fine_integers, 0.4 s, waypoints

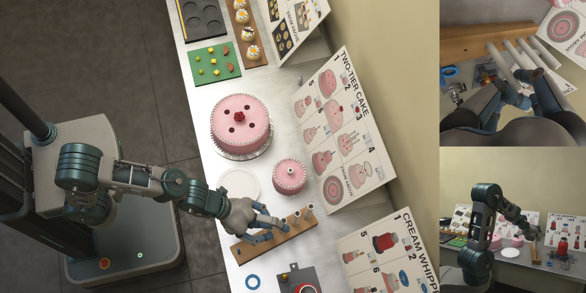R 578 -336 962, 67 -32 -67, 60 -29 74, 14, tips 0 28 121, 15 0 160, 0 62 157, -16 0 160. Base. Camera 471 -631 2286, 2 40 -92, 97 -21 -7
57798,-33649,96243,20066,12633,5669,1445,0,2848,12083,1543,0,16038,0,6193,15749,-1648,0,16043,0,0,0

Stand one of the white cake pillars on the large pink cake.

57794,-33657,97235,20071,12637,5665,1417,0,2857,12067,413,0,15507,0,6199,15743,-447,0,15557,-4,0,0
